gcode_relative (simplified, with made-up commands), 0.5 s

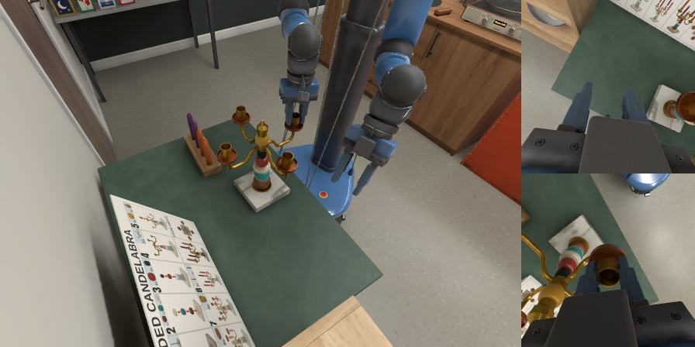R 435 149 1004, 0 0 -100, -83 55 0, 29. L 548 401 1033, 50 4 -87, 9 -100 1, 43. Base. Camera 950 536 1519, -44 -46 -77, -72 69 0

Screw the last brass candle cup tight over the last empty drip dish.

T1 G91 G1 X-0.4 Y0.0 Z-1.0 A0.0 B-0.2 C15.9 S44.4
